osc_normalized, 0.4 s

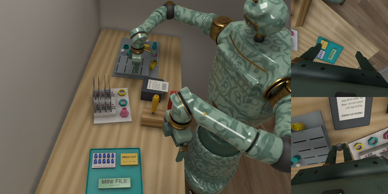R 478 -325 126, -1 1 -100, 35 94 1, 21. L 521 245 277, 0 0 -100, 0 100 0, 110. Base. Camera 788 605 955, -26 -63 -73, -95 30 8

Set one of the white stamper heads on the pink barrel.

[0.290, 0.501, 0.005, -0.006, -0.008, 0.145, 1.00, 0.000, 0.000, 0.000, 0.000, 0.000, 0.000, -1.00, 0.000, 0.000, 0.000]
